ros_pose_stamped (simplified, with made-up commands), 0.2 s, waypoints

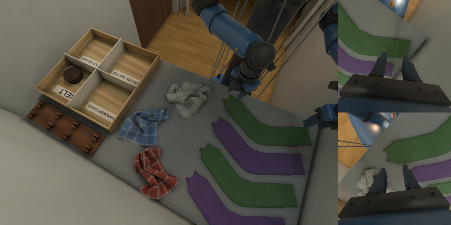R 259 -21 112, 0 0 -100, 58 82 0, 41. L 281 274 121, 0 0 -100, -30 95 0, 40. Base. Camera 662 -108 731, -33 -19 -93, -41 91 -4
right_pose: {position: {x: 0.2591, y: -0.0212, z: 0.1115}, orientation: {x: -0.303, y: -0.953, z: -0.001, w: 0.001}}
right_gripper: {position: 0.0411}
left_pose: {position: {x: 0.2806, y: 0.2742, z: 0.1211}, orientation: {x: 0.153, y: -0.988, z: 0.000, w: 0.001}}
left_gripper: {position: 0.0400}
base: {forward: 0.0000, left: 0.0000, turn_left: 0.000}

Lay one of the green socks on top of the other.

right_pose: {position: {x: 0.2587, y: -0.0211, z: 0.1117}, orientation: {x: -0.303, y: -0.953, z: -0.002, w: 0.001}}
left_pose: {position: {x: 0.2803, y: 0.2736, z: 0.1218}, orientation: {x: 0.153, y: -0.988, z: 0.000, w: 0.001}}
base: {forward: -0.0038, left: -0.0022, turn_left: 0.046}
